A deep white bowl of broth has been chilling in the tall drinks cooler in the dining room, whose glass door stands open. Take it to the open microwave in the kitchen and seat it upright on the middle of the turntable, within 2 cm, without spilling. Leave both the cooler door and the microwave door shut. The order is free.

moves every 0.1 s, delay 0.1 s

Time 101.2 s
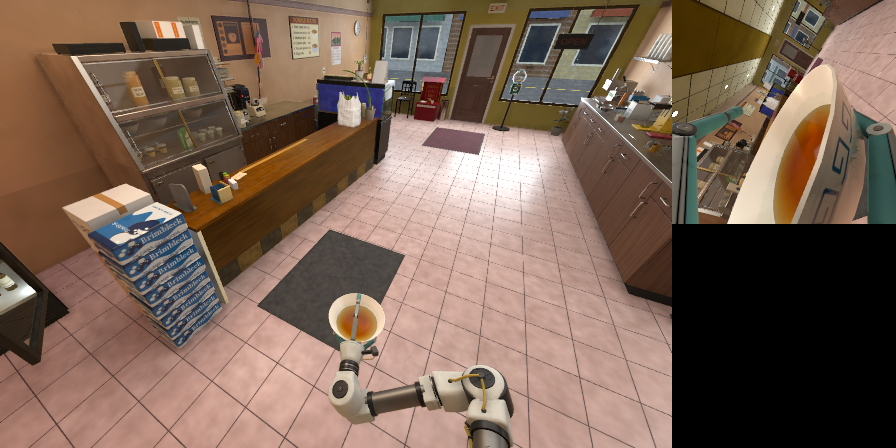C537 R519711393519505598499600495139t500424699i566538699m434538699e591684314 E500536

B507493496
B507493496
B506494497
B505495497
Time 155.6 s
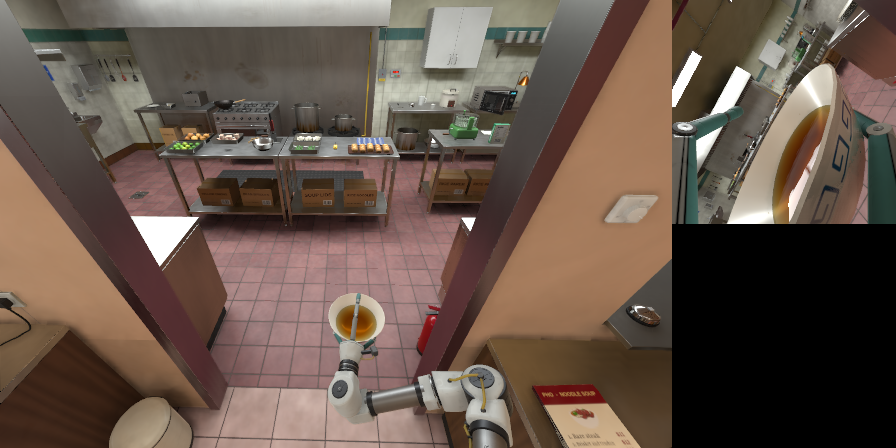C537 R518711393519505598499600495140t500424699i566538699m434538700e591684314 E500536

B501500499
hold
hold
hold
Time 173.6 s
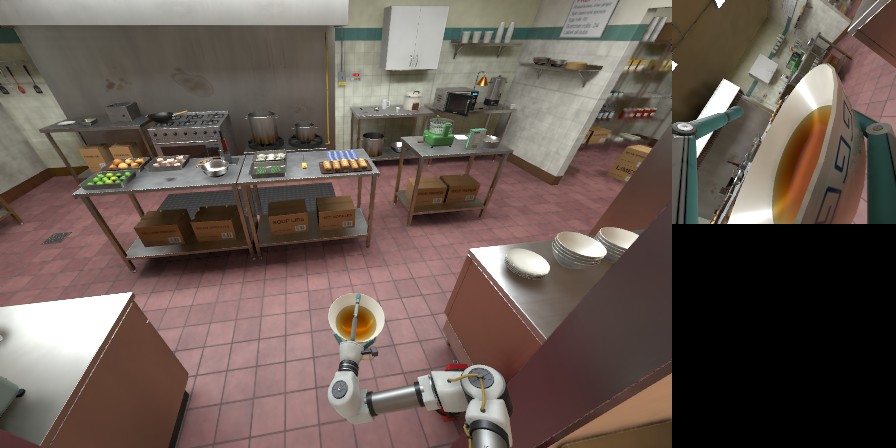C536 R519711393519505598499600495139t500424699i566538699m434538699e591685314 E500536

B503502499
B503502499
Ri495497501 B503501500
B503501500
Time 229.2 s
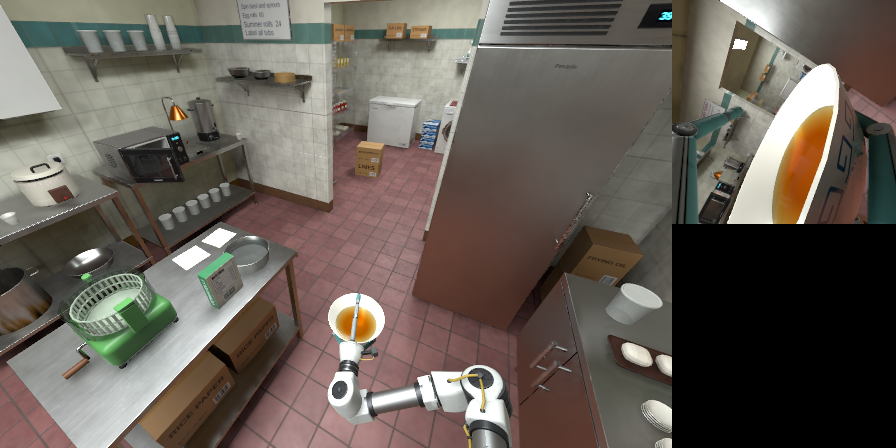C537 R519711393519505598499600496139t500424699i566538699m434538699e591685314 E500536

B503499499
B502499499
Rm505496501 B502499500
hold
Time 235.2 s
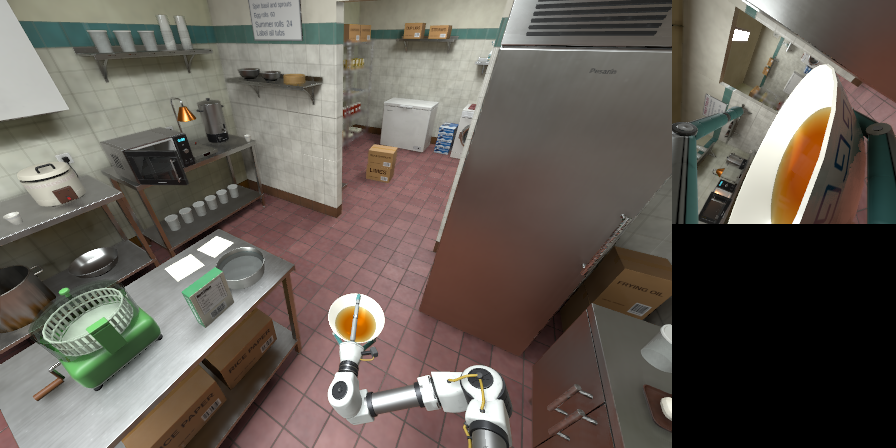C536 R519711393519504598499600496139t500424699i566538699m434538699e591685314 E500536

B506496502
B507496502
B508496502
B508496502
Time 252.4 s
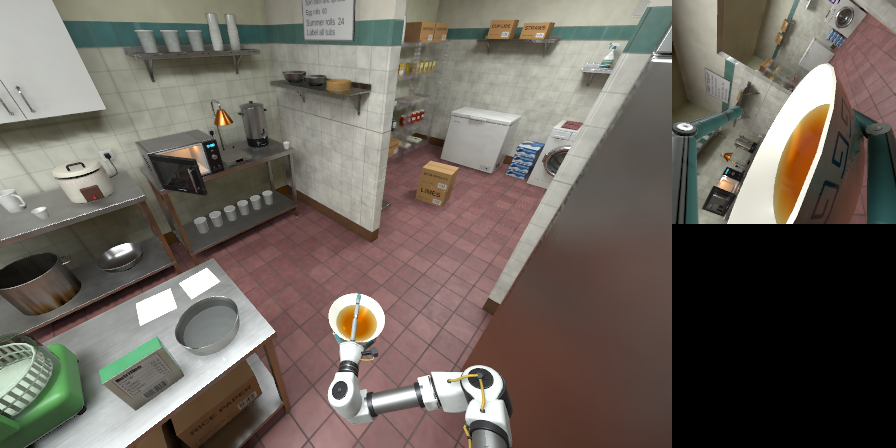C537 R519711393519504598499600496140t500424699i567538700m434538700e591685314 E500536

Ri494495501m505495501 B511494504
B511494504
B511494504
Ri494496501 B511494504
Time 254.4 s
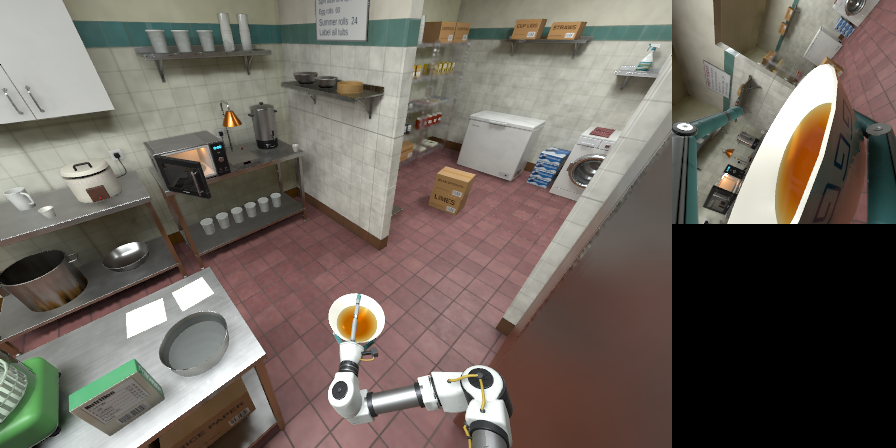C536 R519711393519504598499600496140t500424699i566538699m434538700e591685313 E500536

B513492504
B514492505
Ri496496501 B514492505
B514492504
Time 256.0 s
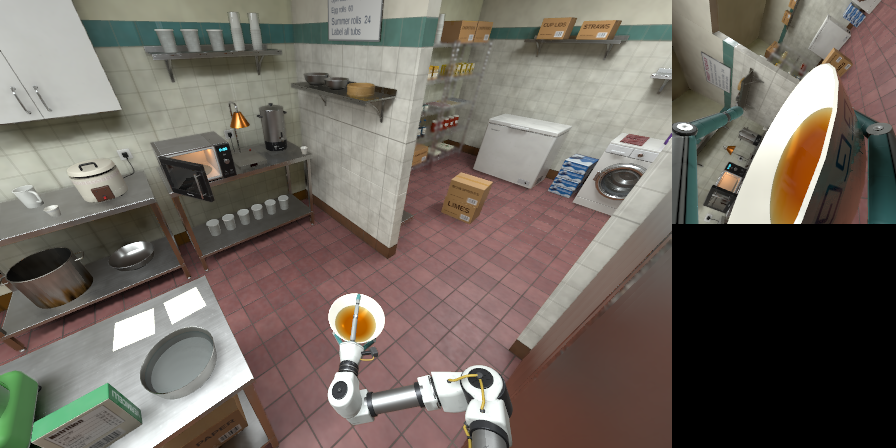C537 R519711393519504598499600496139t500424699i566538699m434538700e591685313 E500536

B516492505
B515491505
B515491505
B515491505
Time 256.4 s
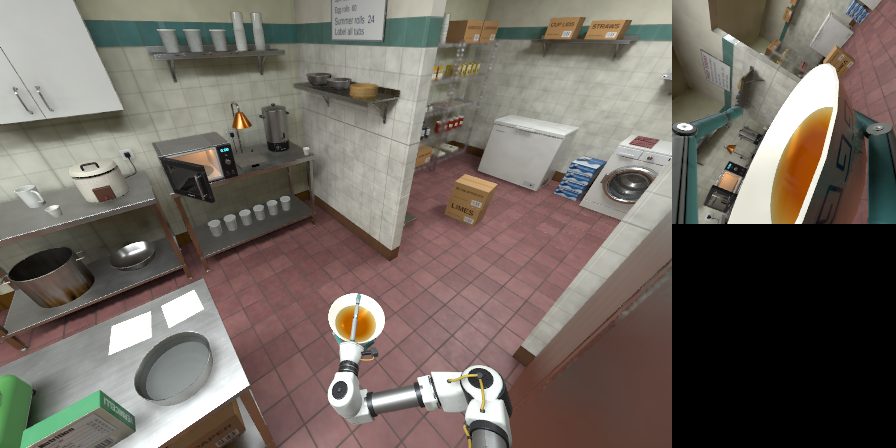C537 R519711393519504598499600496139t500424699i566538699m434538700e591685313 E500536

Ri495496501m505497500 B516491505
B516491505
Rm505497501 B516491505
B516491505
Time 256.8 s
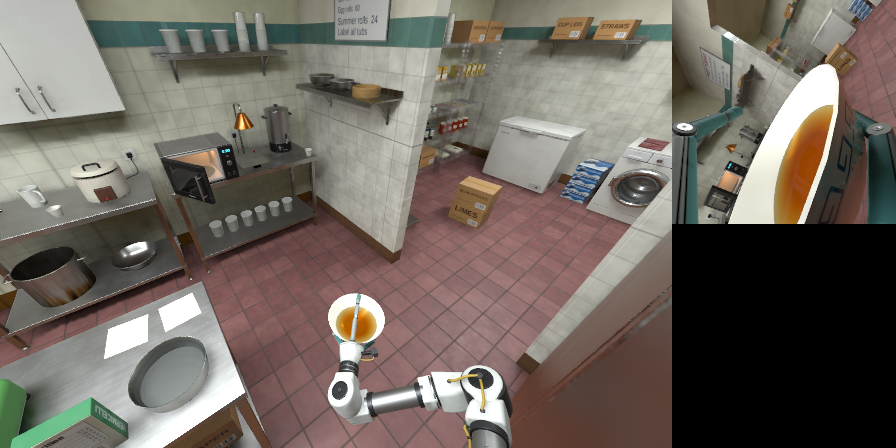C537 R519711393519504598499600496139t500424699i566538699m434538699e591685313 E500536

Ri495497501 B516491505
B515491506
Rm505495501 B515491506
B516491505
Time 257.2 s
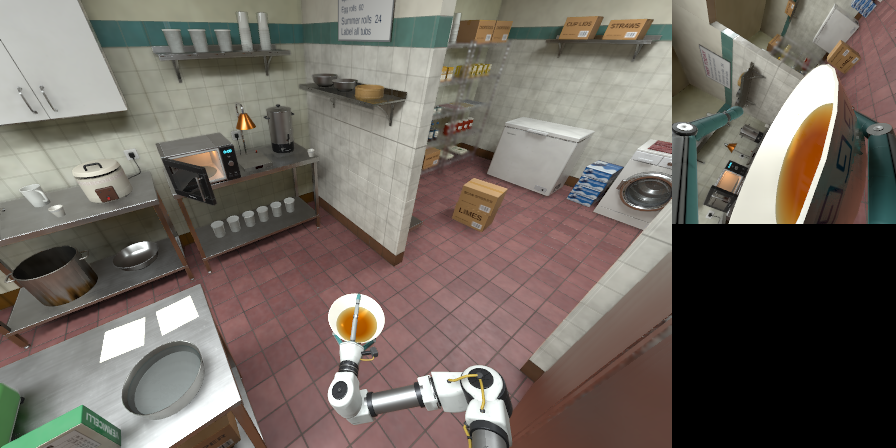C537 R519711393519504598499600496140t500424699i565538699m434539699e591685313 E500536

B516491505
Rm505495502 B516491505
B516491505
Ri496496501m505495502 B516491505
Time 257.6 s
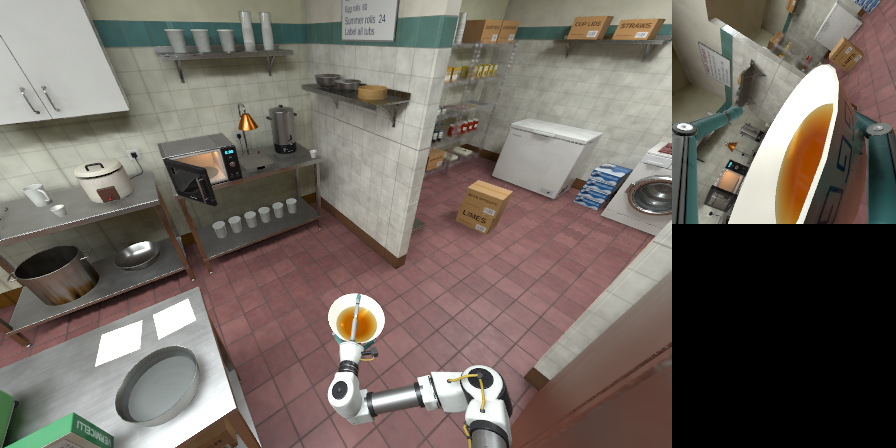C537 R519711393519504598499600496140t500424699i565539699m434538699e591685313 E500536

B516491505
B516491505
B516492505
Rm506495501 B516492506
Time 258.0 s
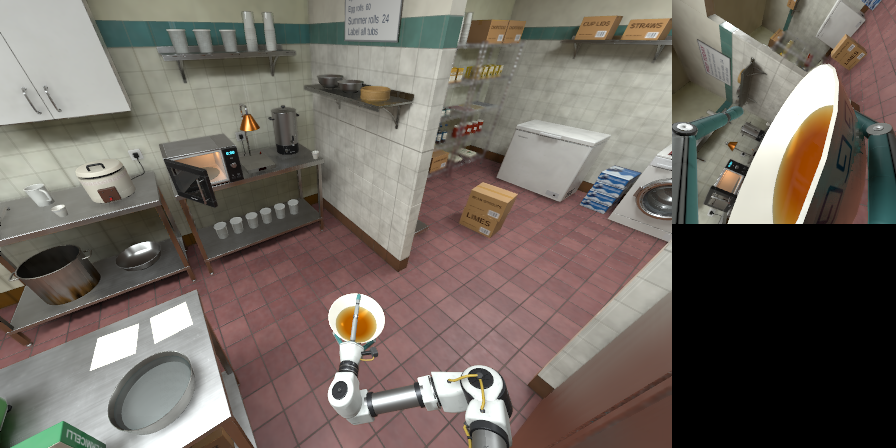C537 R519711393519504598499600496139t500424699i566538699m434538700e591685313 E500536

B516491506
Ri496496502 B516491505
B516491505
B515491505
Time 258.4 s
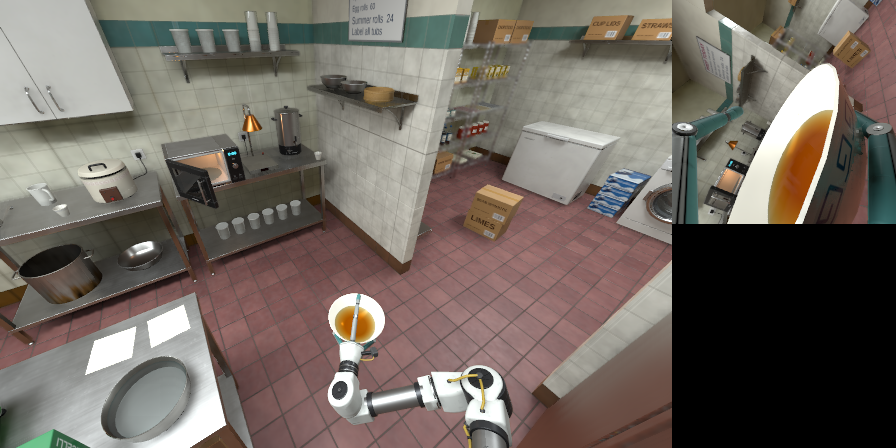C537 R519711393519504598499600496139t500424699i567538700m434538700e591685313 E500536

Rm505496501 B515491505
B516491505
B516491505
B516491505
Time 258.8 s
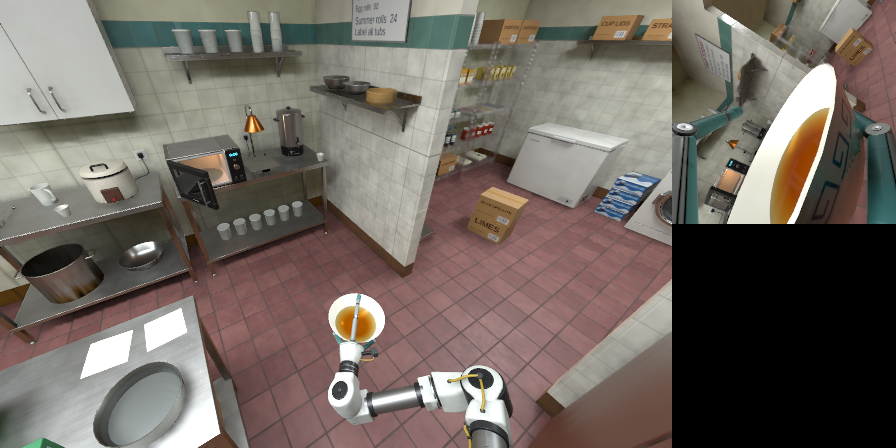C536 R519711393519504598499600496140t500424699i567538700m434538700e591685313 E500536

B515491505
Ri494495501 B515491505
Rm505497501 B515492505
B516492505
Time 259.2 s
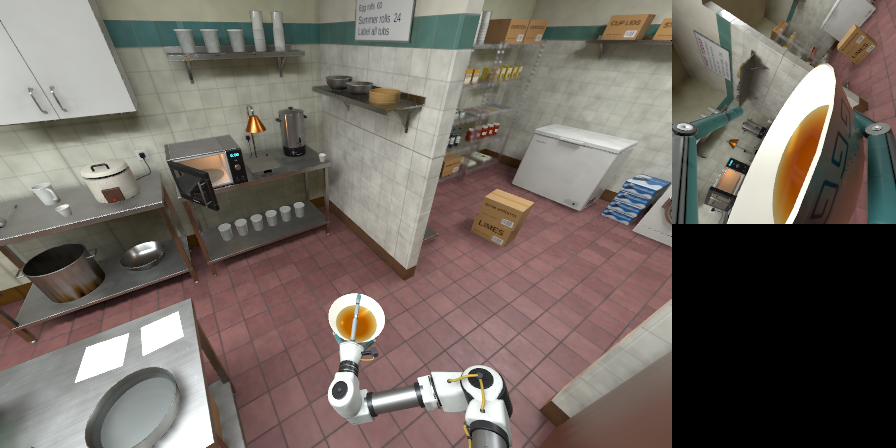C536 R519711393519504598499600496139t500424699i566538700m434538700e591685313 E500536

B516491505
Ri495497500 B515491505
B515491505
B515492505
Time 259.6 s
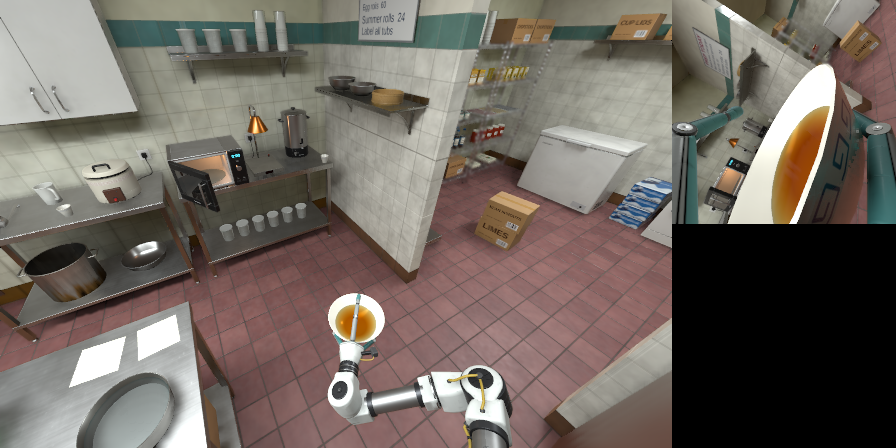C537 R519711393519504598499600496139t500424699i566538699m434538699e591685313 E500536

B515492505
B515492505
B515491505
Ri495496502 B515492505
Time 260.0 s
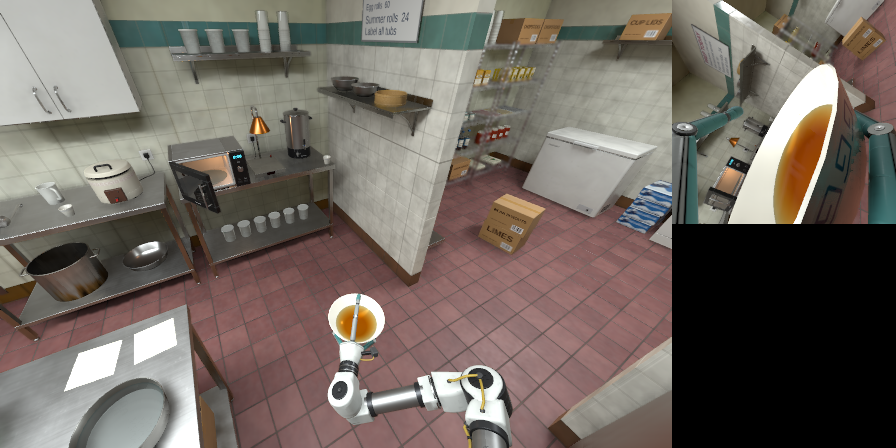C536 R519711393519504598499600496139t500424699i566538699m434539699e591685313 E500536

Rm505495501 B515492505
B514492505
B514492505
B514492505
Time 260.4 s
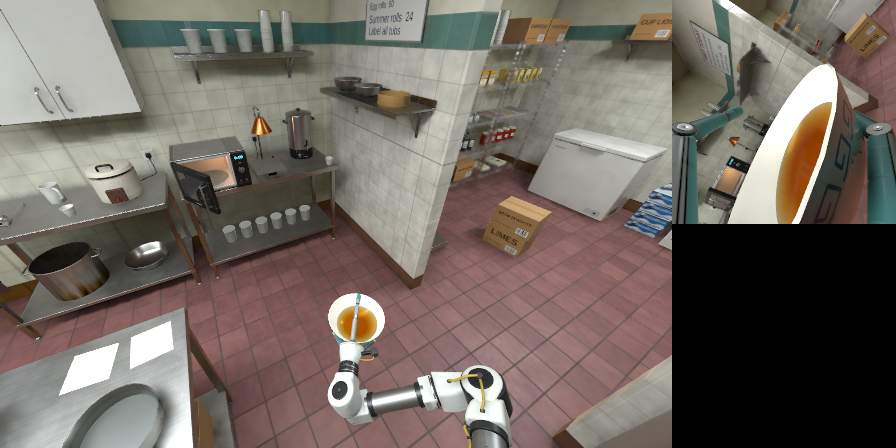C537 R519711393519504598499600496139t500424699i566538699m434538699e591685313 E500536

B514492504
B514492504
B514492505
B514492505
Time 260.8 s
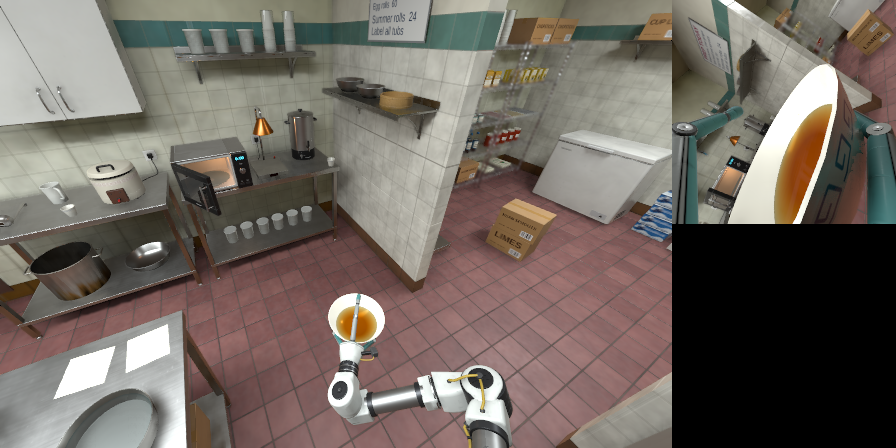C536 R519711393519504598499600496139t500424699i566538699m434538699e591685313 E500536

B514492505
Rm505496501 B514492504
B513492504
B513493504
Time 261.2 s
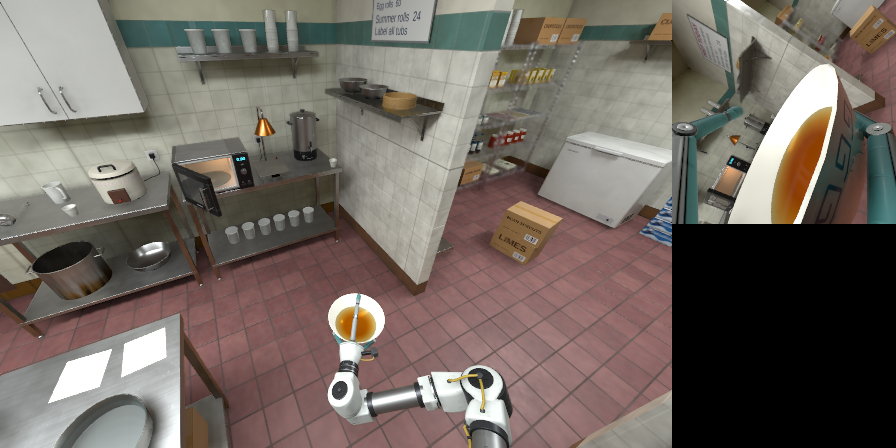C537 R519711393519504598499600496139t500424699i566538699m434538699e591685313 E500536

B513493505
B513493504
B513492504
B513492504
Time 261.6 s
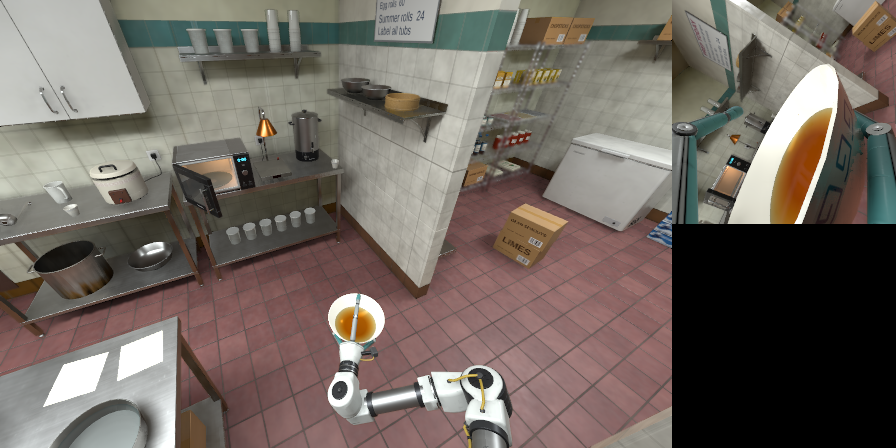C537 R519711393519504598499600496139t500424699i566538699m434538699e591685313 E500536

B513493504
B512493504
B512493504
B512493504
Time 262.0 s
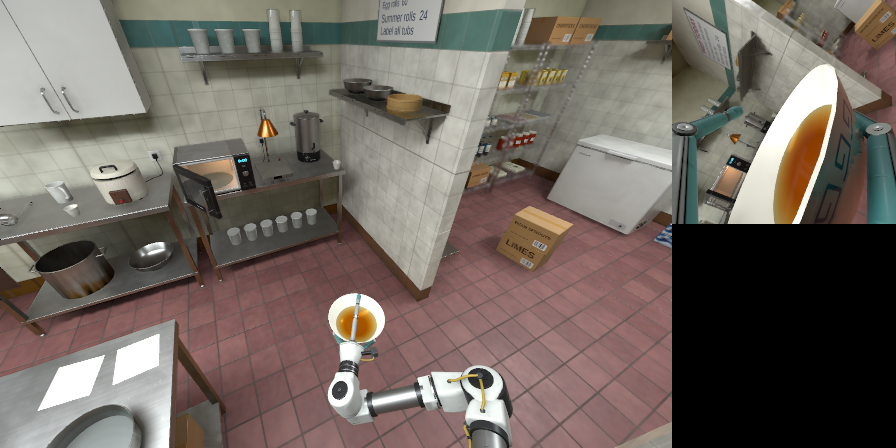C537 R519711393519504598499600496139t500424699i566538699m434538699e591685313 E500536

B512494504
B512494504
B512494504
B511493504
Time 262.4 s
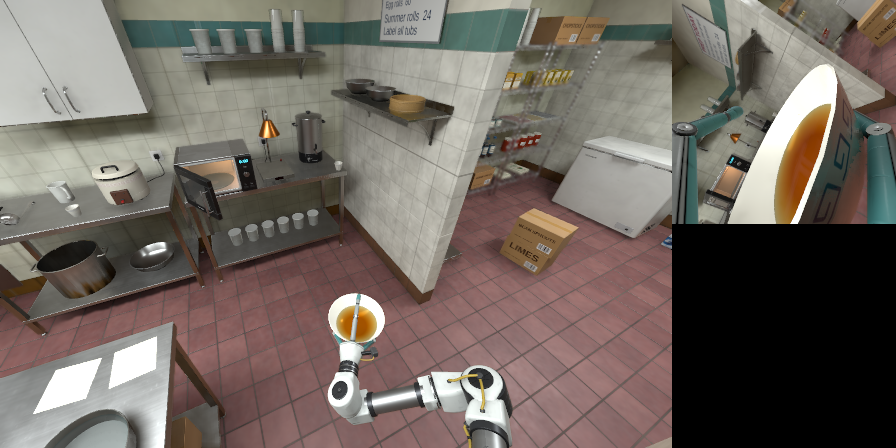C537 R519711393519504598499600496139t500424699i566538699m434538699e591685314 E500536

B511493504
B511494504
B511494503
B510494503
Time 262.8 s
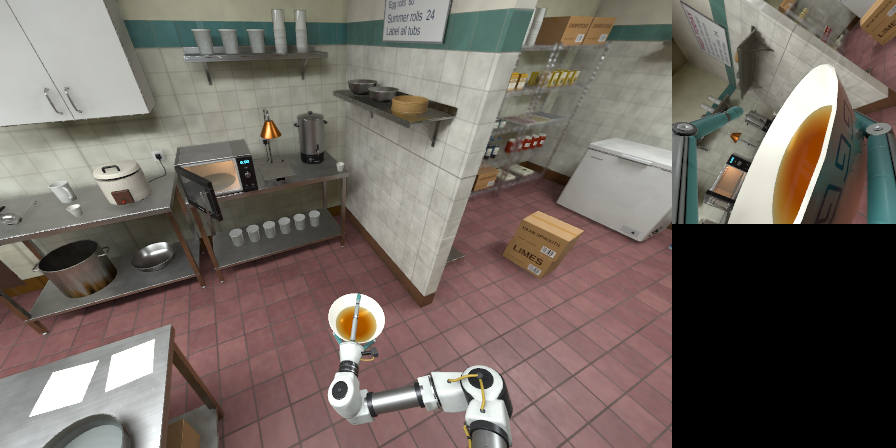C537 R519711393519504598499600496139t500424699i566538699m434538699e591685313 E500536

B510494504
B510494504
B511494503
B510495503
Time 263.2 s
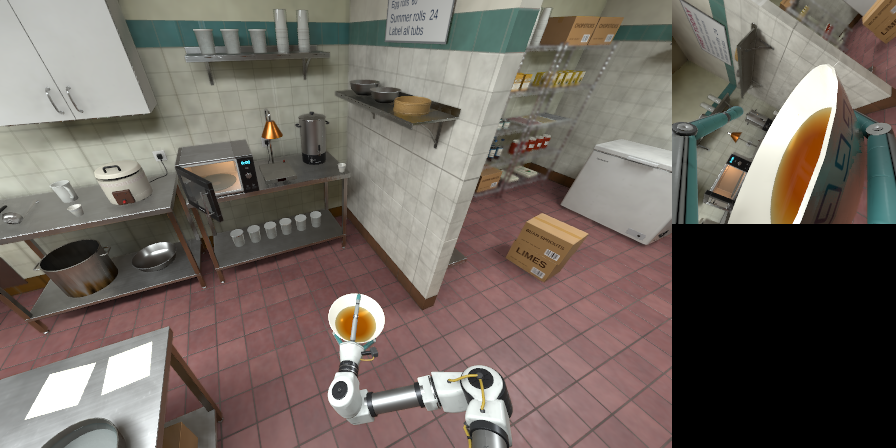C537 R519711393519504598499600496139t500424699i566538699m434538699e591685314 E500536

B510495503
B509495503
Ri495496501 B509494503
B509495503
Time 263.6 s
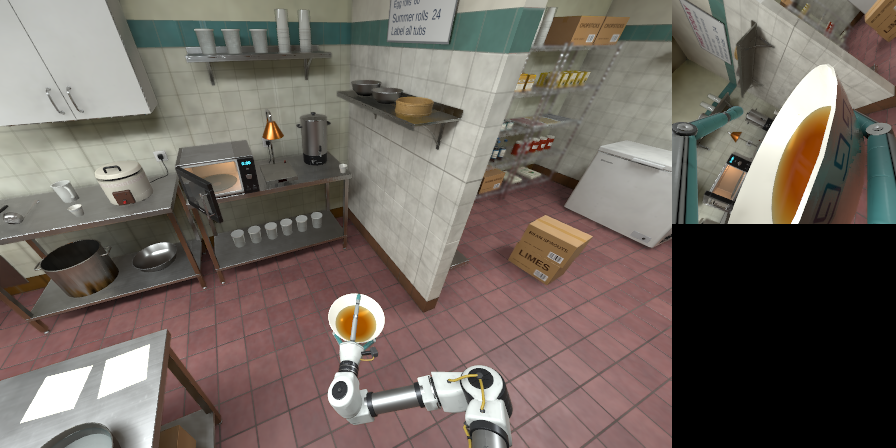C537 R519711393519504598499600496139t500424699i566538699m434538699e591685314 E500536

B509495503
B509495503
B508495503
B508496502
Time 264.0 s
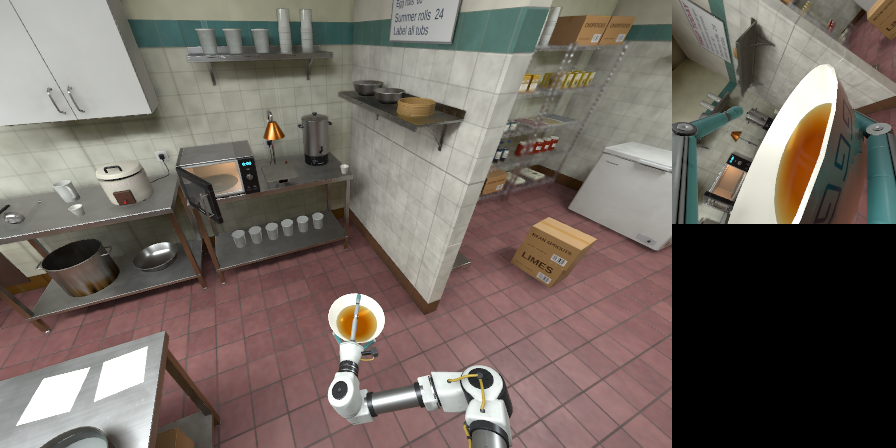C537 R519711393519504598499600496139t500424699i566538699m434538699e591685314 E500536

B508496502
B508495503
B507495503
Rm505497502 B507496502
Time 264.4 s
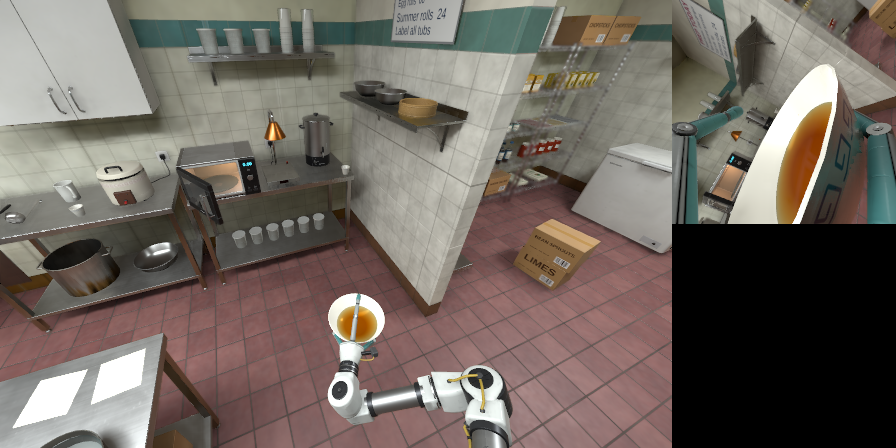C537 R519711393519504598499600496139t500424699i566538699m434538699e591685314 E500536

B507496502
B507496502
Ri496496501m506495501 B507497502
B506497502
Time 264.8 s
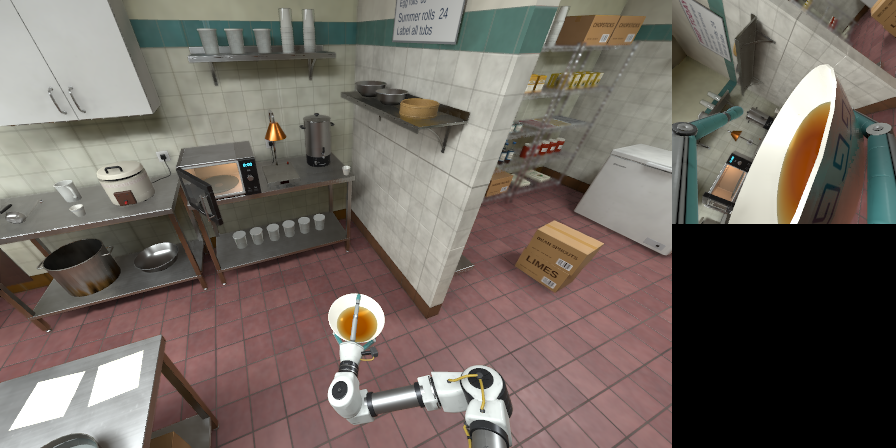C537 R519711393519504598499600496140t500424699i566538699m433539700e591685314 E500536

B506497502
B506496502
B506496502
Ri495497501 B505497502
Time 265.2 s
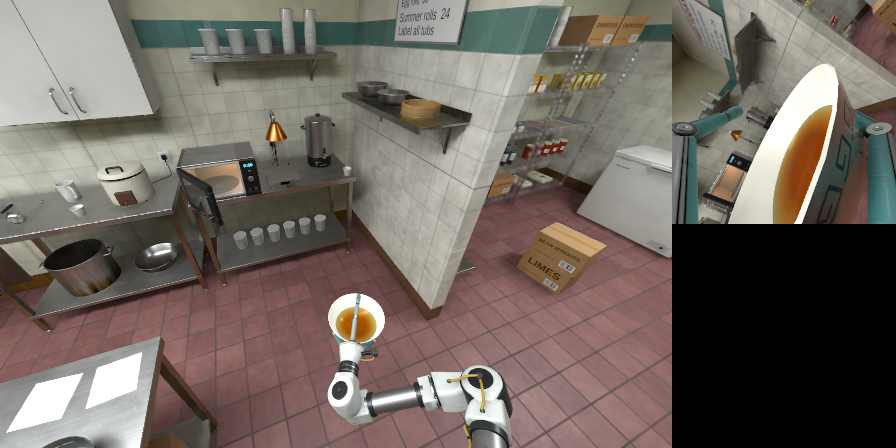C537 R519711393519504598499600496139t500424699i566538699m434538700e591685314 E500536

Rm505495501 B505497502
B505497502
B505498502
B504498501
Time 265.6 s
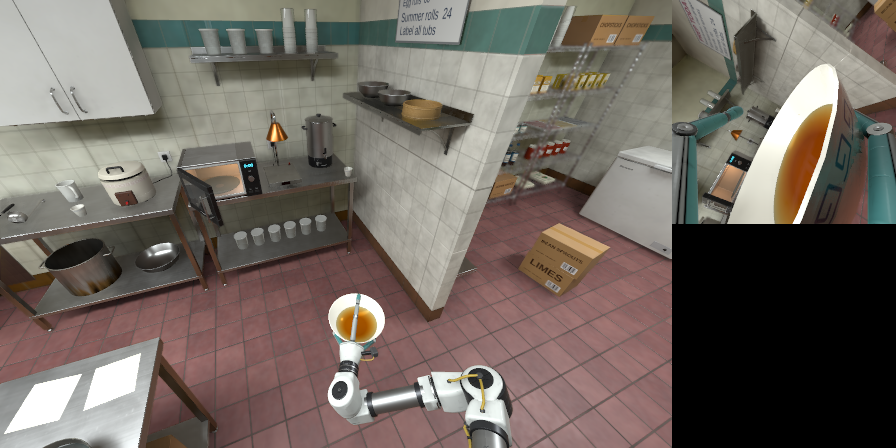C537 R519711393519504598499600496139t500424699i566538699m434538700e591685314 E500536

B504498501
B504498501
B504498501
B503498501
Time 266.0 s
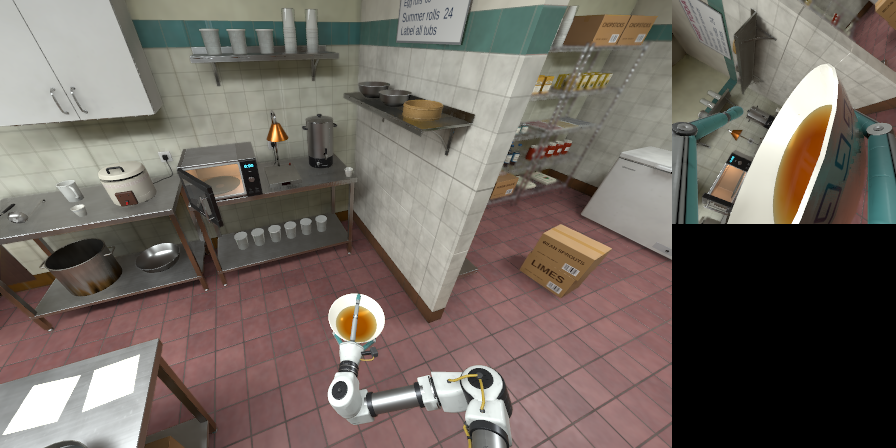C537 R519711393519504598499600496139t500424699i566538699m434538700e591685314 E500536

Rm505496500 B503498501
B503498501
B503498501
hold
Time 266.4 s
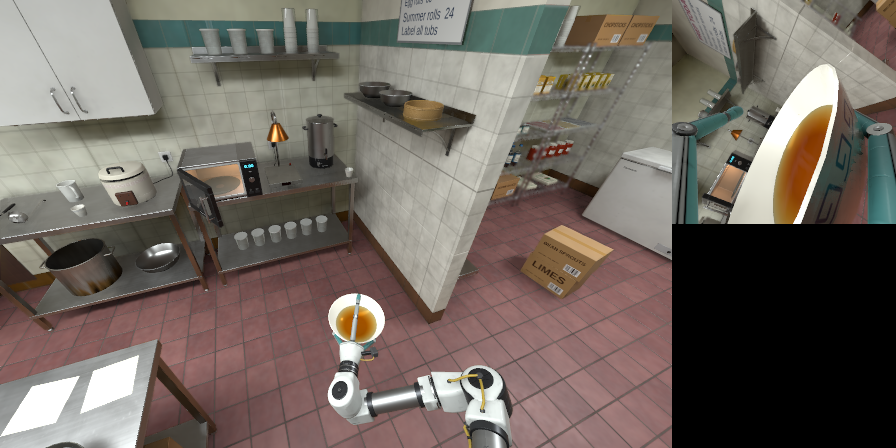C537 R519711393519504598499600496139t500424699i566538699m434538699e591685314 E500536

B502499501
Ri495496501
Rm505496502 B502499501
Ri495496502
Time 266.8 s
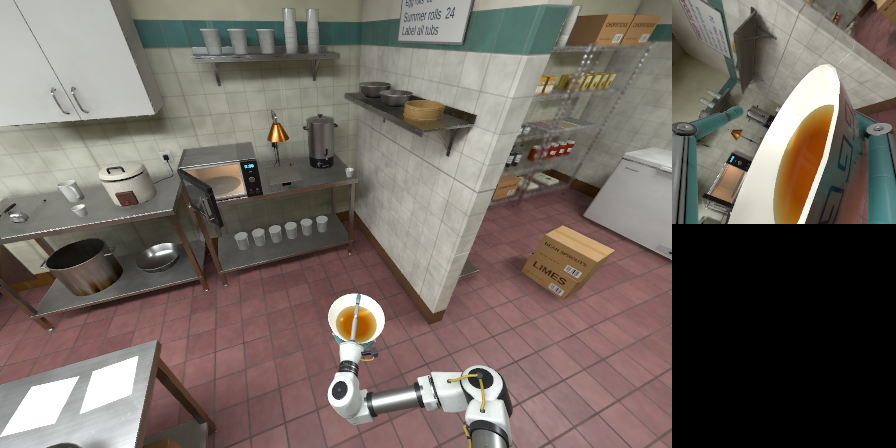C537 R519711393519504598499600496139t500424699i566538699m434538699e591685314 E500536

B501499500
hold
Ri495495501
hold
